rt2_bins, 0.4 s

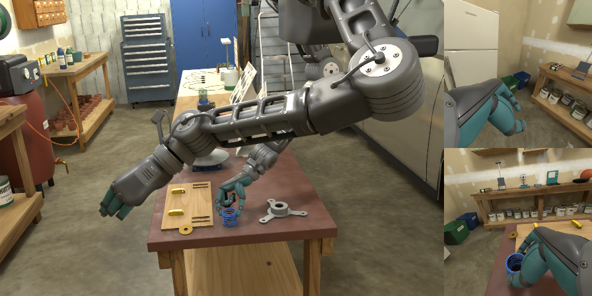R 255 -50 44, 17 60 -79, 96 -27 0, 27, tips 15 17 124, 16 74 125, 7 44 64, -10 42 57. L 510 396 325, 57 -35 -74, -52 -85 0, 11, tips 15 -28 124, 15 -65 126, 6 -43 74, -10 -41 66. Base. Camera 322 1141 704, -5 -94 -34, -100 7 -6

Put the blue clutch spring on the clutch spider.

0 128 117 146 128 128 122 222 128 128 128 128 128 128 128 129 128 128 130 127 128 128 128 128 128 128 226 128 128 128 128 128 128 128 128 128 128 128 128 128 128 128
